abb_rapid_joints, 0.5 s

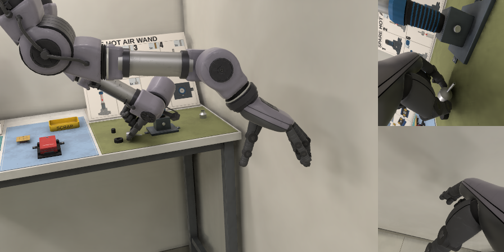R joints 21 -12 61 -16 -46 8, 601 -164 113, 0 0 -100, 100 0 0, 96, tips 15 -12 123, 26 105 124, 5 106 125, -16 106 122, -40 102 103. L joints 7 -3 49 -42 -97 96, 265 363 19, -58 6 -81, 7 -99 -13, 12, tips 15 -28 124, 22 -66 125, 5 -44 74, -11 -40 66, -27 -38 60. Torso joints 654. Base. Camera 412 -1050 477, 3 95 -30, 100 -5 -7
T_ROB_R: MoveAbsJ [21.0,-11.9,61.5,-15.9,-46.2,7.8], vmax, fine, tool0;
T_ROB_R: g_MoveTo 96.0;
T_ROB_R: Set_thumb [15.0,-12.0,123.1];
T_ROB_R: Set_index [25.9,105.4,124.4];
T_ROB_R: Set_middle [5.0,106.3,125.3];
T_ROB_R: Set_ring [-16.1,106.2,121.7];
T_ROB_R: Set_little [-39.7,102.0,103.2];
T_ROB_L: MoveAbsJ [6.8,-2.5,49.5,-42.3,-97.2,96.1], vmax, fine, tool0;
T_ROB_L: g_MoveTo 11.9;
T_ROB_L: Set_thumb [15.2,-27.8,124.2];
T_ROB_L: Set_index [22.1,-65.7,125.4];
T_ROB_L: Set_middle [5.0,-43.6,74.1];
T_ROB_L: Set_ring [-11.3,-40.2,66.1];
T_ROB_L: Set_little [-27.1,-37.7,59.7];
Set_torso [653.5];
Set_base [0.0,0.0,0.0];

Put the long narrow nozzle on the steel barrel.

T_ROB_L: MoveAbsJ [4.0,-2.6,58.8,-43.2,-101.9,91.5], vmax, fine, tool0;
T_ROB_L: g_MoveTo 0.0;
T_ROB_L: Set_thumb [17.1,-53.4,115.2];
T_ROB_L: Set_index [20.1,-41.1,115.4];
T_ROB_L: Set_middle [5.0,-43.6,71.1];
T_ROB_L: Set_ring [-11.3,-40.2,63.1];
T_ROB_L: Set_little [-27.0,-37.7,56.7];
